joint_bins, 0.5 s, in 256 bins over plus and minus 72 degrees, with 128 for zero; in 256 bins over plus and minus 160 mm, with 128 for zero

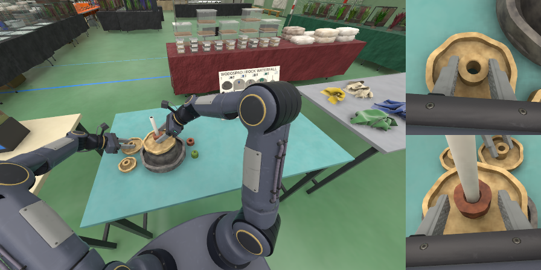R joints -26 29 -20 95 49 51 82, 515 2 148, 18 75 -64, 97 -23 0, 60. L joints 16 50 7 68 29 60 76, 629 165 27, 19 -74 -64, -97 -25 0, 35. Torso joints 392. Base. Head -21 47. Camera 48 -28 605, 63 -25 -73, -37 -93 0

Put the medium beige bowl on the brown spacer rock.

130 117 124 127 120 140 133 139 120 114 126 123 126 141 144 59 128 128 128 128 128 128
